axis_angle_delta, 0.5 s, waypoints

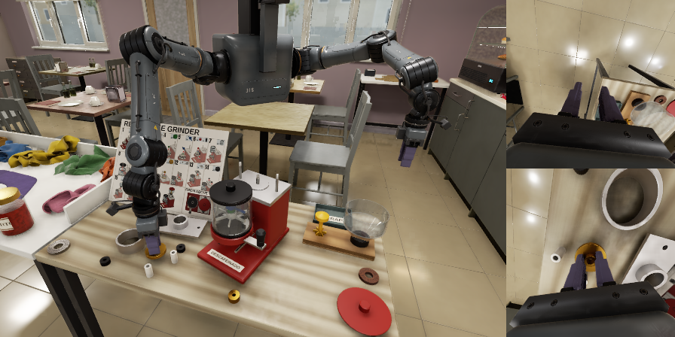R 454 -570 786, 0 -1 -100, -97 26 0, 21. L 619 242 948, 0 0 -100, 71 -71 0, 34. Base. Camera 1089 -600 1344, -77 42 -47, 48 88 1

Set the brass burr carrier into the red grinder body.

right position: 0.3 1.6 18.1; rotation: 0.62 0.78 0.10 0.1; gripper: 1.5
left position: 0.0 -0.1 0.0; rotation: 0.39 -0.92 0.10 0.1
base: 0.0 0.0 0.0
